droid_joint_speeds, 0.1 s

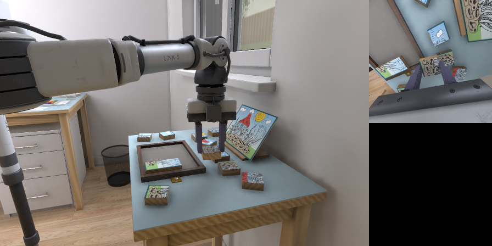R joints 74 90 -86 102 90 -94 -49, 707 -201 806, 1 -1 -100, 97 -23 1, 44. Torso joints 521. Base. Camera 504 -657 1013, 27 92 -28, 96 -29 -2

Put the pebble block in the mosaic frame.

[0.40, -0.07, -0.02, 1.00, -0.01, 0.01, 0.22, 0.68, 0.020, 0.000, 0.000, 0.00]
